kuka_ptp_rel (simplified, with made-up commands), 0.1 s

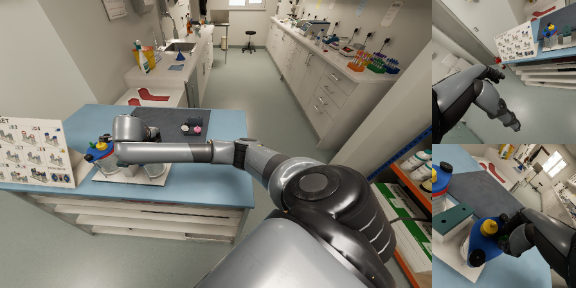R joints 47 32 -50 100 19 -105 90, 619 -113 164, 2 0 -100, 80 -60 1, 5, tips 17 35 123, 25 59 124, 6 54 123, -13 42 57. L joints -24 71 65 127 90 -97 16, 369 481 404, 0 0 -100, -100 0 0, 96, tips 17 13 122, 29 -106 123, 6 -107 125, -18 -107 121. Torso joints 732. Base. Head -38 45. Camera 112 -50 629, 56 -44 -71, -62 -79 0

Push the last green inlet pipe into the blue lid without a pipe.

R: PTP_REL {A1 0.19, A2 -0.01, A3 0.32, A4 0.48, A5 0.12, A6 -0.67, A7 -0.12}
R: GRIP(0.0)
L: PTP_REL {A1 -0.02, A2 -0.17, A3 0.17, A4 0.11, A5 0.03, A6 -0.11, A7 -0.05}
